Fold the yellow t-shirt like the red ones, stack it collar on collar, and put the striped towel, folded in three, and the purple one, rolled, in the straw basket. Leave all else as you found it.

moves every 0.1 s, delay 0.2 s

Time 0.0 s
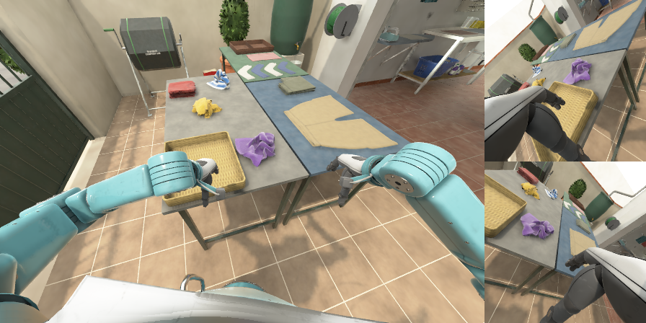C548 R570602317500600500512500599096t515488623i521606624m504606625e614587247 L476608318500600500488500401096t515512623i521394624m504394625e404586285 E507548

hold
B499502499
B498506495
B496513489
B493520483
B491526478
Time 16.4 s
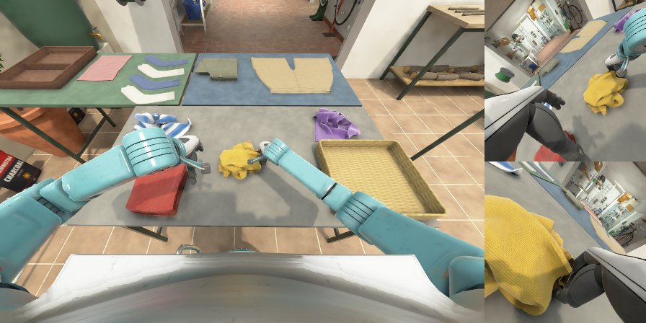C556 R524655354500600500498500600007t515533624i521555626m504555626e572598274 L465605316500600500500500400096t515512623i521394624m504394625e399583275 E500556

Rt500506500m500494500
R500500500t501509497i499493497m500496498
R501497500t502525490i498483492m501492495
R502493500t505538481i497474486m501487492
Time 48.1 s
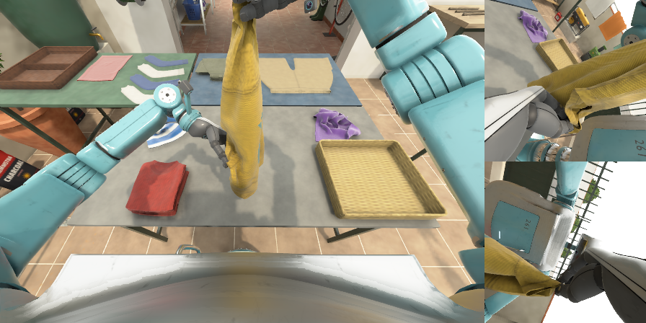C556 R502514311413534464532483407000t515538625i522548625m505548625e571536306 L492584304535509407426441467000t514456624i522451625m504456624e409578287 E500556

hold
L498500502501499499500
L495500504502498497500
L491500507504496495500
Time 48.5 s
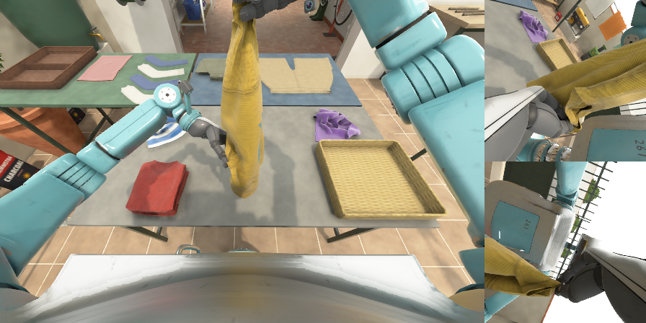C556 R502514311413534464532483407000t515538625i522548625m505548625e571536306 L492584304535509407426441467000t514456624i522451625m504456624e409578287 E500556

L487499511506495493500
L483499514508494491500
L481500515509493490500
L480500516510492489500
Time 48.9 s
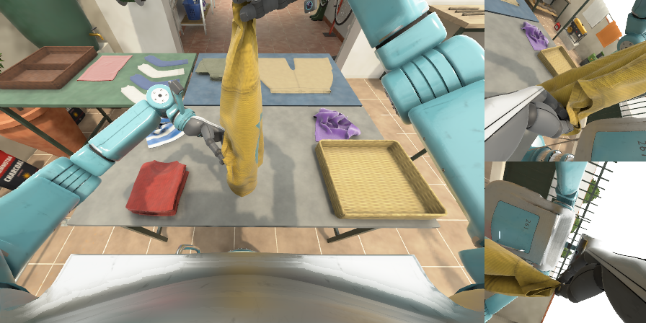C556 R502514311413534464532483407000t515538625i522548625m505548625e571536306 L488584308540512409424448460000t514456624i522452625m504456624e406579285 E500556

L480499516509492489500
L480499516509493489500
L481500517509493489500
L481500516509492489500
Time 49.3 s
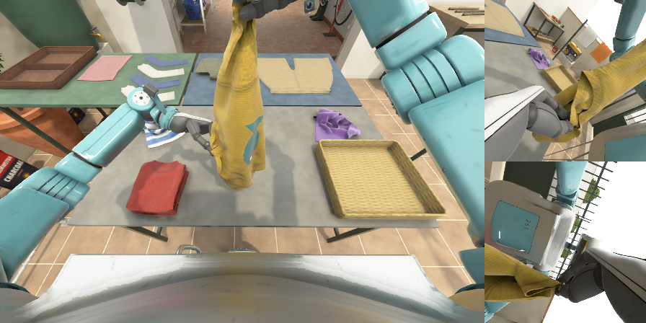C556 R502514311413534464532483407000t515538625i522548625m505548625e571536306 L481584315552516416423467445000t513456624i522452625m504456624e401581280 E500556

L481500515509492489500
L483500514509493490500
L485500512507495492500e497502496
L490500509505496494500e498500498
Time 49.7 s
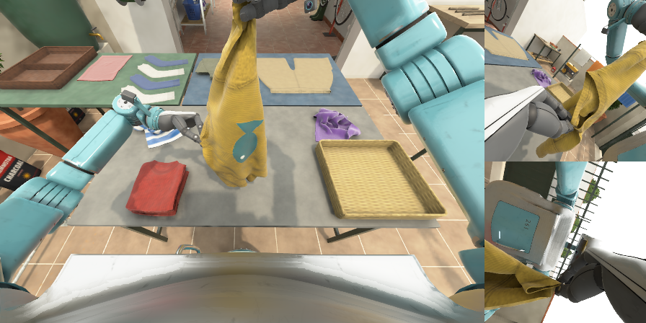C556 R502514311413534464532483407000t515538625i522548625m505548625e571536306 L473584322564518425426487434000t513456624i522452625m504456624e399583275 E500556

L493500506503497496500
hold
hold
hold
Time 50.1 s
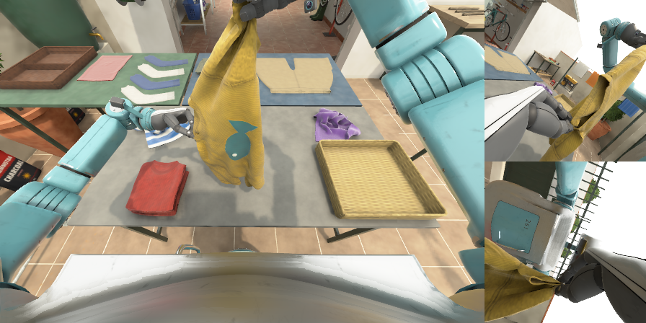C556 R502514311413534464532483407000t515538625i522548625m505548625e571536306 L468584326570517431430500428000t513456624i522452625m504456624e398584274 E500556

hold
hold
hold
hold
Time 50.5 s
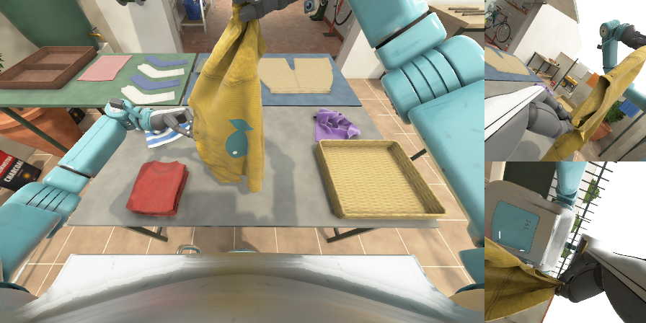C556 R502514311413534464532483407000t515538625i522548625m505548625e571536306 L468584326571517431430500428000t513456624i522452625m504456624e398584274 E500556

hold
hold
hold
hold
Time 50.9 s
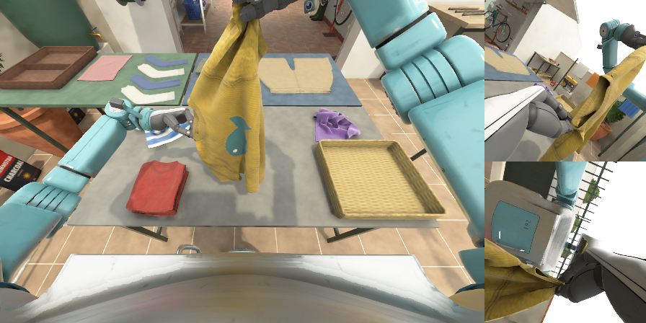C556 R502514311413534464532483407000t515538625i522548625m505548625e571536306 L468584326571517431430500428000t513456624i522452625m504456624e398584274 E500556

hold
hold
hold
hold
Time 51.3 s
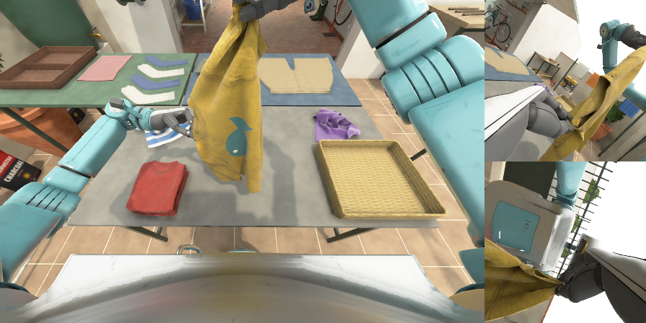C556 R502514311413534464532483407000t515538625i522548625m505548625e571536306 L468584326571517431430500428000t513456624i522452625m504456624e398584274 E500556

hold
hold
hold
hold
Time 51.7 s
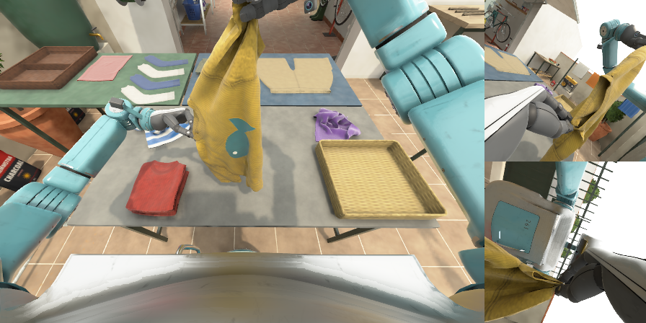C556 R502514311413534464532483407000t515538625i522548625m505548625e571536306 L468584326571517431430500428000t513456624i522452625m504456624e398584274 E500556

hold
hold
hold
hold
